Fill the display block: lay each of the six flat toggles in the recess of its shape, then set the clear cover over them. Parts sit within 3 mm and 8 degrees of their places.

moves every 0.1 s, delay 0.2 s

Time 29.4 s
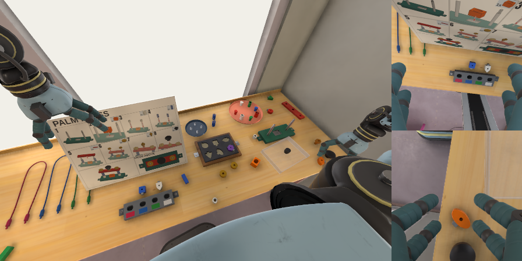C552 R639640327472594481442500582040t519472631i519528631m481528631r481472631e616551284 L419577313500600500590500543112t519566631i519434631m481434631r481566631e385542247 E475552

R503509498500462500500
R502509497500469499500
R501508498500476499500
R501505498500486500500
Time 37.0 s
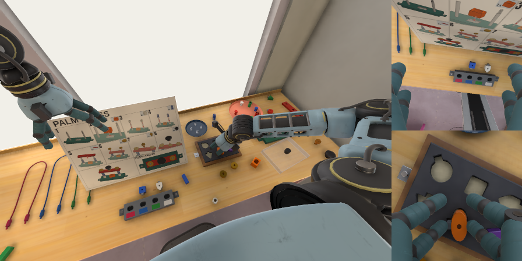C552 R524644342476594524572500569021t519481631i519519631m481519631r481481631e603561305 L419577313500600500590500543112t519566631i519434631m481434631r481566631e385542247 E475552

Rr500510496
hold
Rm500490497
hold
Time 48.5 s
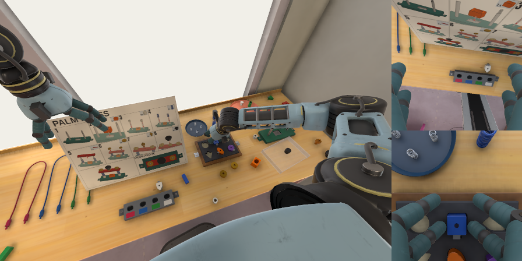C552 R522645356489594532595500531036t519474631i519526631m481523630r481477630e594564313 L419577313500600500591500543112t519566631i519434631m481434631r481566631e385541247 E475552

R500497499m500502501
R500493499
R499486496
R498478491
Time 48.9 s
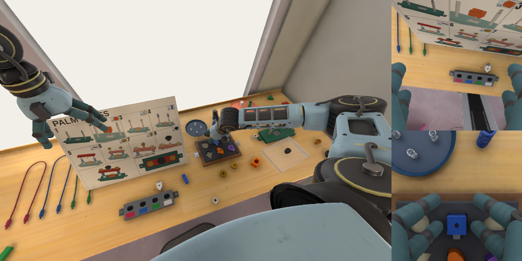C552 R522645356489594532595500531036t519474631i519526631m481526631r481475631e595564313 L419577313500600500590500543112t519566631i519434631m481434631r481566631e385541247 E475552

R492474478
R482475461
R470480449
R459486443500499500500
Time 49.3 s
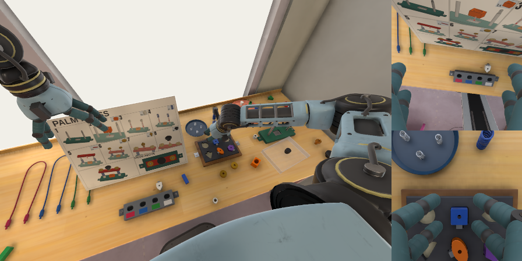C552 R520637351489594533595500531036t519474631i519526631m481526631r481474631e596562312 L419577313500600500590500543112t519566631i519434631m481434631r481566631e385541247 E475552

R450492441
R445496443e448524526
R442498446500499500500e437525525
R440499450
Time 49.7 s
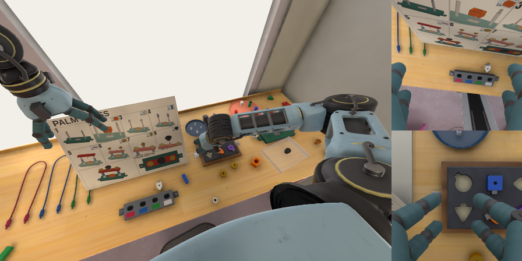C552 R503633330489594533595500532036t519474631i519526631m481526631r481474631e584569319 L419577313500600500590500543112t519566631i519434631m481434631r481566631e385541247 E475552

R437502453
R435505457
R434510463
R436517471
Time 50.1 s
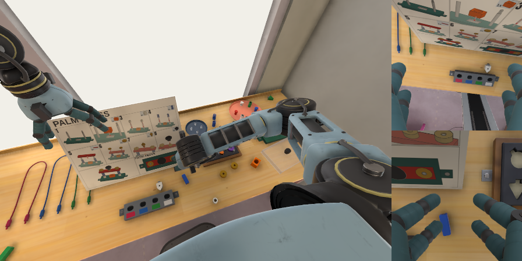C552 R485634315489594533595499533036t519474631i519526631m481526631r481474631e558578324 L419577313500600500591500543112t519566631i519434631m481434631r481566631e385541247 E475552

R446524480
R464529489
R481526496
hold
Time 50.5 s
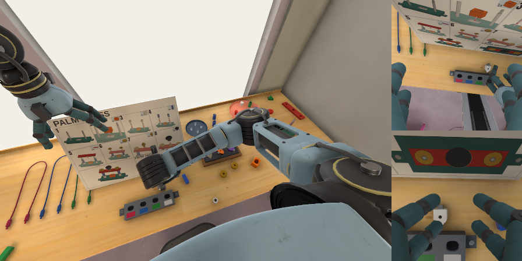C552 R464640306490594533595499532036t519474631i519526631m481526631r481474631e537585320 L419577313500600500590500543112t519566631i519434631m481434631r481566631e386541247 E475552

hold
hold
hold
hold
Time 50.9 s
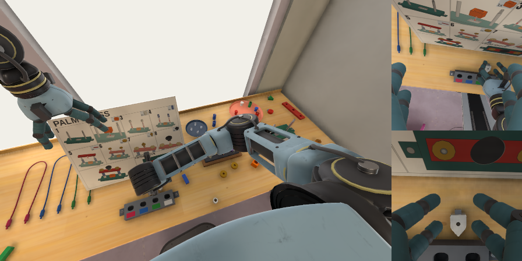C552 R460645305489594533594499533036t519474631i519526631m481526631r481474631e535586319 L419577313500600500591500543112t519566631i519434631m481434631r481566631e386542247 E475552

R501500499
hold
R502501499
hold
R502500500
hold
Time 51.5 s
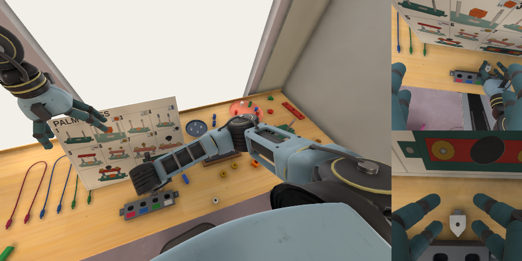C552 R460646305489594533594500533036t519474631i519526631m481526631r481474631e536586319 L419577313500600500590500543112t519566631i519434631m481434631r481566631e386542247 E475552

hold
hold
R501504499t500503499i500496499m500496499r500503499
R501509499t500507498i500490498m500490498r500509498
R501511499t500503499i500496499m500496499r500504499
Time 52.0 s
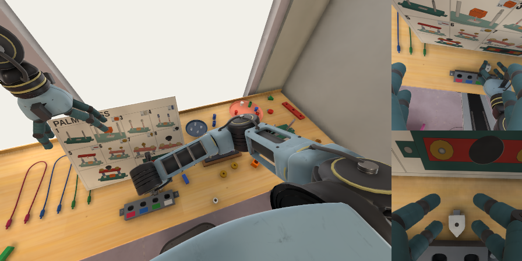C552 R461646305489594533594500533035t519474631i519526631m481526631r481475631e536586319 L419577313500600500590500543112t519566631i519434631m481434631r481566631e386542247 E475552

R501510500t500506499i500490498m500491498r500509498
R501506500t500497501i500504501m500504501r500496501
hold
R501501499m500506502r500494502
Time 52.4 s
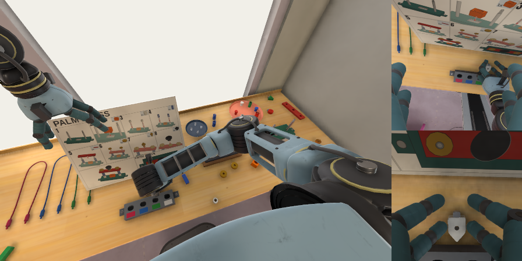C552 R461650305489594533594500533025t519479630i519520630m481520630r481480630e536587318 L419577313500600500591500543112t519566631i519434631m481434631r481566631e386542247 E475552

Rm500503501
hold
Rt500504500i500495500m500495500r500504500
Ri500495500r500505500
Rt500504500m500495500r500505500
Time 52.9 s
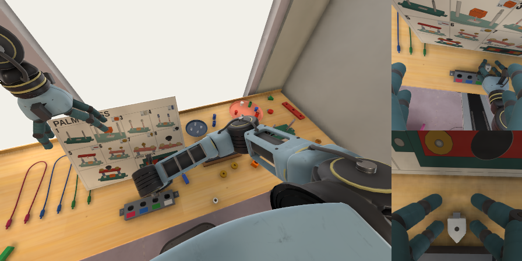C552 R461650305489594533594500533031t519477631i519523631m481523631r481476631e536587318 L419577313500600500590500543112t519566631i519434631m481434631r481566631e386542247 E475552

Rt500504500i500496500m500496500r500505500
Rt500506498i500490497m500490497r500510497
Rt500514495i500478491m500478491r500522491
Rt500518492i500472485m500470484r500529485
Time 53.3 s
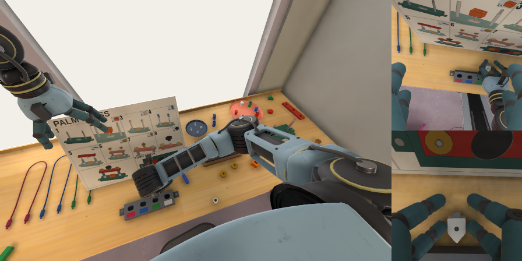C552 R461650305489594533594500533018t519482630i519517631m481518631r481482631e536587318 L419577313500600500591500543112t519566631i519434631m481434631r481566631e386542247 E475552

Rt500512495i500482491m500474488r500525488
R501499500t500492504i500514506m500500501r500500501
R501495500t500491504m500501501
R501490500
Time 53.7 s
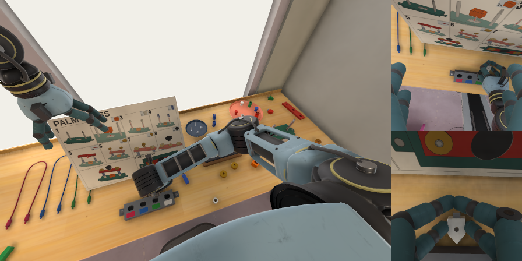C552 R461650305489594533594500533000t519491627i519504626m481517631r481483631e536587318 L419577313500600500590500543112t519566631i519434631m481434631r481566631e386542247 E475552

R503480499500501500500r500502500
R509471499500504500500m500498500
R524463503500512500500m500498499r500503499e513486512
R541461508500521500500e524481516
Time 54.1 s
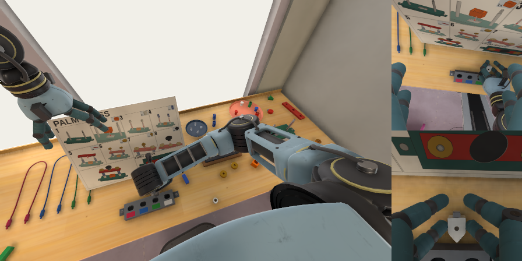C552 R461645305489594533595500532017t519483631i519516631m481519632r481481632e537586319 L419577313500600500591500543112t519566631i519434631m481434631r481566631e386542247 E475552

R557467516500528500500m500497499r500504499e536474519
R567475523500533500500e547475516
R571484530500536499500m500496499
R571490534500539499500
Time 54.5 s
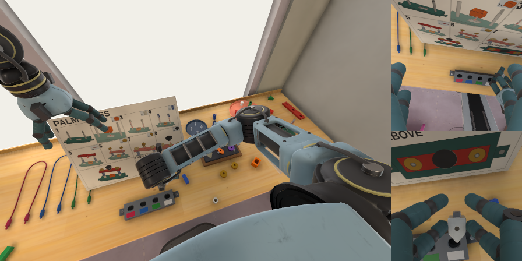C552 R479632310498594534600501503018t519483631i519517631m481519632r481482632e548578325 L419577313500600500590500543112t519566631i519434631m481434631r481566631e386541247 E475552

R570495538500540498500r500504499
R569497541500541498500
R568499544500542499500m500495499
R566501547500542499500
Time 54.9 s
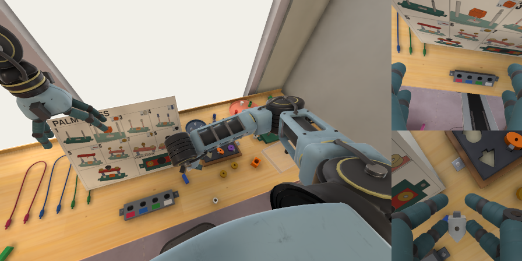C552 R500629321512594532593501463018t519483631i519517631m481519632r481482632e569573324 L419577313500600500590500543112t519566631i519434631m481434631r481566631e385541247 E475552

R563504550500541499500m500495498
R560506553500539499500m500495498r500505498
R554511554501536499500
R547517553501532499500m500494498
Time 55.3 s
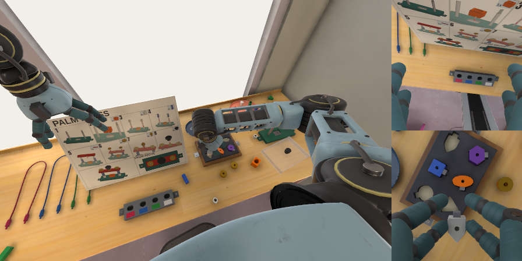C552 R522630338526594521564500423018t519483631i519517631m481518631r481482632e585568319 L419577313500600500590500543112t519566631i519434631m481434631r481566631e385541247 E475552

R537521543501523499500
R527523531501513499500r500506498
R515516517
R506508507501502500500
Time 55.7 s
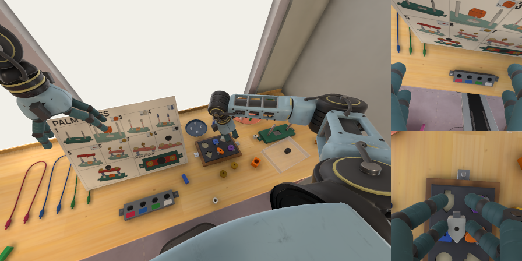C552 R539637356532594510532499405018t519483631i519517631m481518631r481482631e588568317 L419577313500600500590500543112t519566631i519434631m481434631r481566631e385541247 E475552

hold
R500500499501500500500m500493498
hold
Rr500507498
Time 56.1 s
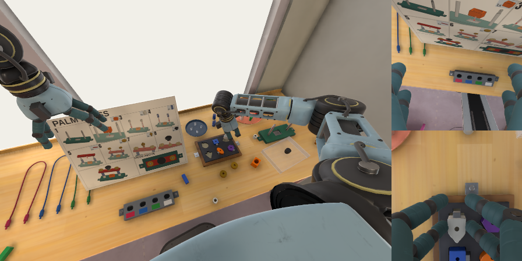C552 R541639358533594510530500405018t519483631i519517631m481518631r481482631e588568317 L419577313500600500591500543112t519566631i519434631m481434631r481566631e385541247 E475552

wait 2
R499499499
Rm500492498
hold
Rr500508498
hold
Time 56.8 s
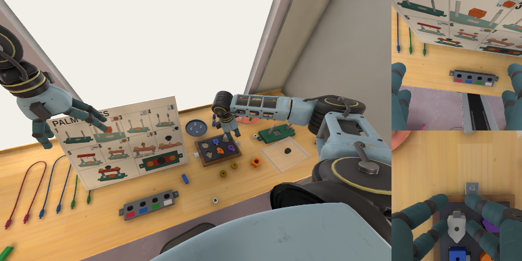C552 R540639358533594510530500405018t519483631i519517631m481518631r481482631e588568317 L419577313500600500591500543112t519566631i519434631m481434631r481566631e385541247 E475552

hold
R499503498
R499508498
R499509498
R500508498m500492498r500509498
R500506498
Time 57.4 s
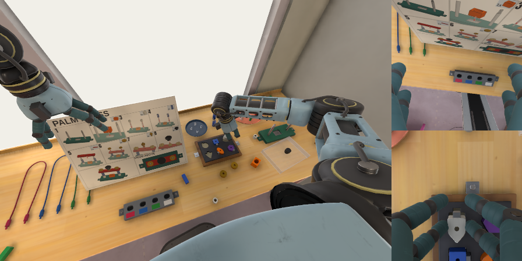C552 R540641358533594511530500405018t519483631i519517631m481518631r481482631e587569317 L419577313500600500590500543112t519566631i519434631m481434631r481566631e385541247 E475552

R500505498
R500503499m500491497r500509497
R500503499
R500503499
